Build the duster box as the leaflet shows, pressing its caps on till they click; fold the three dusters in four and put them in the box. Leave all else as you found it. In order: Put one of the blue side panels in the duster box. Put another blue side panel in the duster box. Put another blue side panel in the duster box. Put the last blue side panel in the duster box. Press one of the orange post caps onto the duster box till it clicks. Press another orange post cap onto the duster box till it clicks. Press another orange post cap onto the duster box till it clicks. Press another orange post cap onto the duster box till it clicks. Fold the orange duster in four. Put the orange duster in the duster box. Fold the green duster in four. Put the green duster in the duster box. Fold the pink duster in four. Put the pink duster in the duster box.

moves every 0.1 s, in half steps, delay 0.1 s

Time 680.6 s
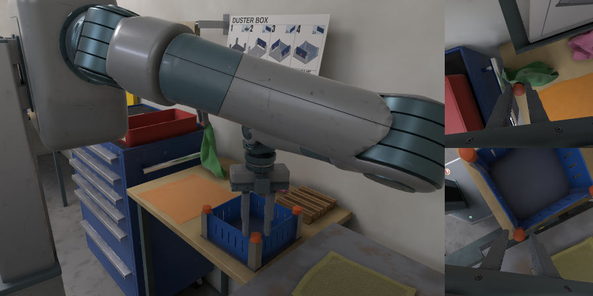C522 R522625415500600500600500509041e554538338 L482599567516598511555500417025e391521587

R499484498 L502430503500456486500
R499484498e505486504 L501432502500456486500
R499484498 L502434503501458484500
R499486498 L504446502501458484500
R496488498 L505462504499458484500
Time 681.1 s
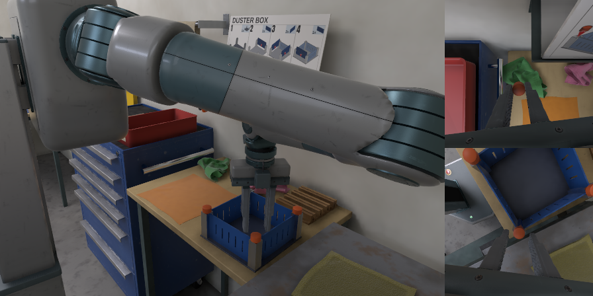C522 R522621415500600500600500509041e555536338 L482585568522596517578493438025e389517587

L509482506498458482500
R499494498 L510498508498460479500
L513512508497460478500
L511520509496460476500e490516500
L511522509496460476500
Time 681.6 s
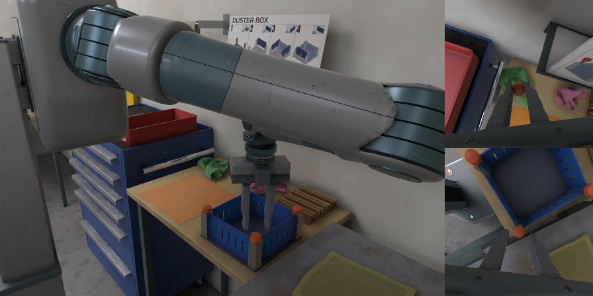C522 R522620414500600500600500509041e555535338 L485581569528593523592482464025e388518587

L510524508496460476500
L512526507497460478500
L513528508497460478500
L513538505494462480500
L514552503491462480500
